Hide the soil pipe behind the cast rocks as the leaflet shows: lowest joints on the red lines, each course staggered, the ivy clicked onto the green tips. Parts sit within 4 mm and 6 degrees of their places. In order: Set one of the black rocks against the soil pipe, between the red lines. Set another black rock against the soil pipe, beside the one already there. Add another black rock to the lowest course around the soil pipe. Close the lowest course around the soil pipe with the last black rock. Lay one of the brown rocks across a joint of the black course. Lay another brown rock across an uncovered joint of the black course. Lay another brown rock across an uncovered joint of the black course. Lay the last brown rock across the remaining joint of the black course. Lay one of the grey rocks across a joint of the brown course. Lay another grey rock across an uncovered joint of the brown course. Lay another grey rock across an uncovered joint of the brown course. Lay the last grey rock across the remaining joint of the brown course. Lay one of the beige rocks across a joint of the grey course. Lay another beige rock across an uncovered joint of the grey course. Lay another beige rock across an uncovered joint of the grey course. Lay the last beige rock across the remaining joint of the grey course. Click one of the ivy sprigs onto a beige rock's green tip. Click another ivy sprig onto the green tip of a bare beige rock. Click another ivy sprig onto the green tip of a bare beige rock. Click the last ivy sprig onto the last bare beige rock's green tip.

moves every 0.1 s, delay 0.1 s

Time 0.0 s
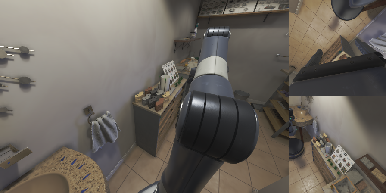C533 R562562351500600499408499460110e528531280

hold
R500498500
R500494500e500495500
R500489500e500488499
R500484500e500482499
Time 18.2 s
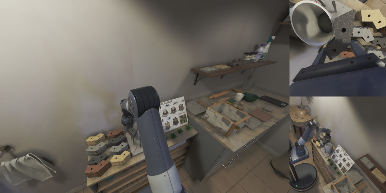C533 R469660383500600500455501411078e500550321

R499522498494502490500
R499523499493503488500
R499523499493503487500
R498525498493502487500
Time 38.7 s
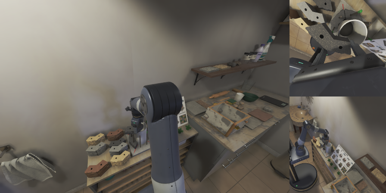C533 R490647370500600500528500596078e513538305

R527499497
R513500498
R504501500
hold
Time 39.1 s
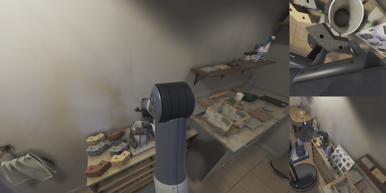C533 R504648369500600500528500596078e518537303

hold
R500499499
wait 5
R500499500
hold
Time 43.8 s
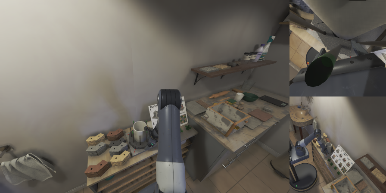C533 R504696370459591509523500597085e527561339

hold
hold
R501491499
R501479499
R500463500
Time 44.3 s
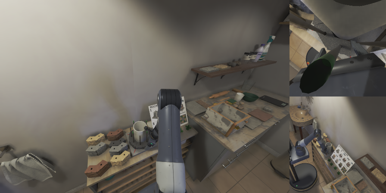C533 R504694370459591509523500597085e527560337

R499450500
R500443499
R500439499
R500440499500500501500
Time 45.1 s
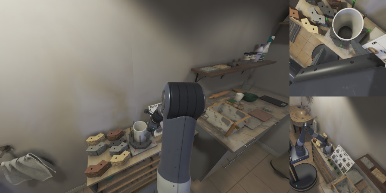C533 R503650370459591508519500598085e525537304

R481495497500461496500
R477500497500454495500
R475500496501450495500
R474500496502448496500
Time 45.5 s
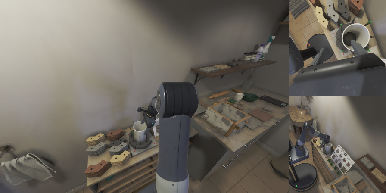C533 R496646368465593488467500594085e521539308

R475500498503449497500
R475500499504449497500
R475500499505448498500
R475500500505449499500
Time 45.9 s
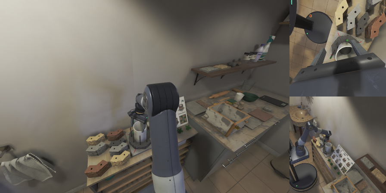C533 R484646367488595473409500542085e512543315

R475500501505450500500
R474500502505448501500
R474500502505449502500
R473500502504448503500
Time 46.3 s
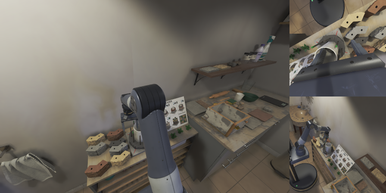C533 R473646368508597479406500466085e502545315

R473499502504449504500
R472499502503448504500
R471500502502448505500
R471504502501449505500
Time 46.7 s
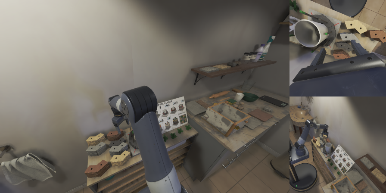C533 R461646369514599494459500409085e495546312

R470511502501448505500
R470524501500448505500
R470536500498447505500
R473548500497450504500
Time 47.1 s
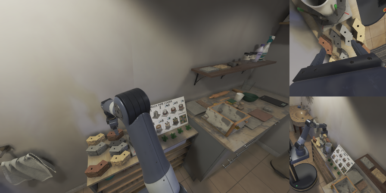C533 R447652370507600503535500406085e490549313

R476555500497454504500
R483552500498466503500
R490545499499478502500
R496531499500490501500
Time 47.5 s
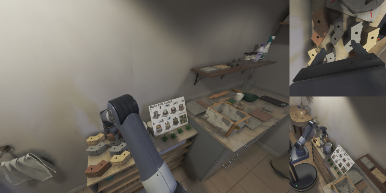C533 R437674370501600500585499448085e480560321

R500517499
R502508499
hold
R501500500
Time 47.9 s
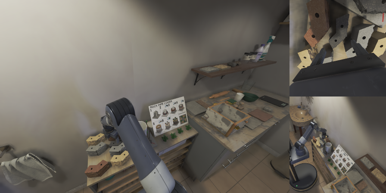C533 R435684370500600500590500456085e477566325

hold
hold
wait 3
R502499499
hold
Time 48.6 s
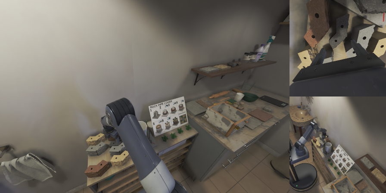C533 R435684370500600500590500456085e477566325

hold
hold
R501503500
R501509500
R501517500
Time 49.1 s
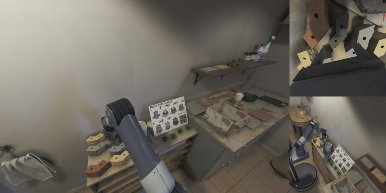C533 R435685370500600500590500456085e476566325

R501523500
R501526500
R501525500
R502519499
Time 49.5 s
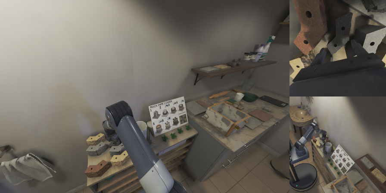C533 R436696370500600500590500456085e474572328

R502511499
R501504499
hold
hold
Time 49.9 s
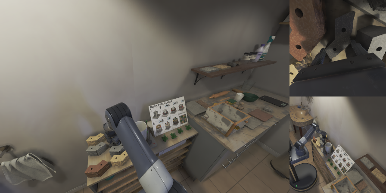C533 R436701370500600500590500456085e472576330

hold
R501499500500500500476
hold
hold
hold
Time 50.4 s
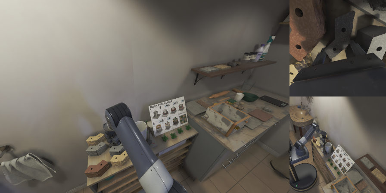C533 R436701370500600500590500456078e472576330

R501494500
R501485500
R501470500
R501452499
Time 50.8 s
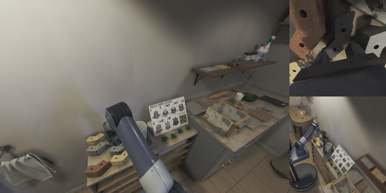C533 R436697370500600500590500456078e473574329

R501442499
R501438499
R504437500500506500500
R509437502500516500500
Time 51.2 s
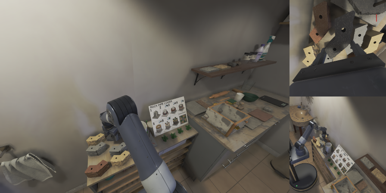C533 R436672370500600500589500455078e479561322

R516439504500529500500
R524446505500542500500
R528460506500549500500
R530477506500552500500
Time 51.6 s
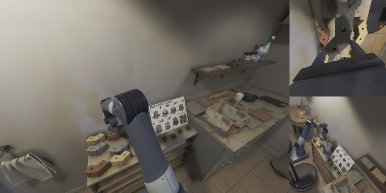C533 R443648372500600500556500417078e489549314

R531490506500553500500
R532495507500553500500
R532497507500553500500
R531498506500552500500
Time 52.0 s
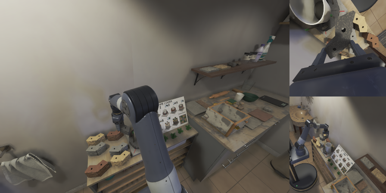C533 R457644375500600500478500402078e497545312

R530499506500551500500
R531498506500553500500
R531498506500552500500
R531498506499552500500
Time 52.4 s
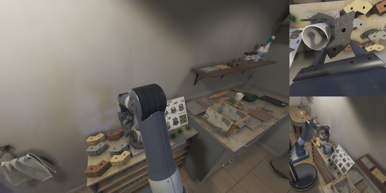C533 R470644378500600501415500448078e503543312

R531498507499552500500
R530498506500552500500
R530498505500552500500
R531498506500552501500
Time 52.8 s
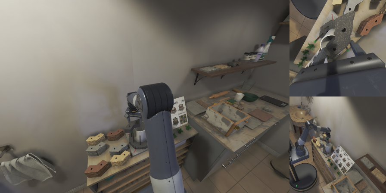C533 R483644381501600500403500525078e508542312

R531498506500552501500
R530498506500552500500
R530498506500553500500
R530499506500552500500
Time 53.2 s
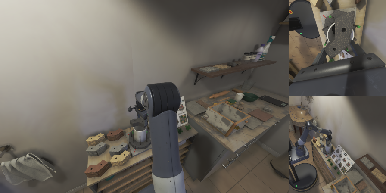C533 R496644384501600500451500587078e513542313

R529499506500551501500
R527500506501550501500
R521503504501541500500
R515507502500528500500
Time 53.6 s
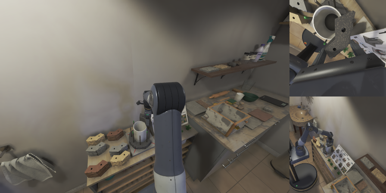C533 R508645387500600500524500597078e518542314

R508508501500516500500
R503504500
R500501499
hold
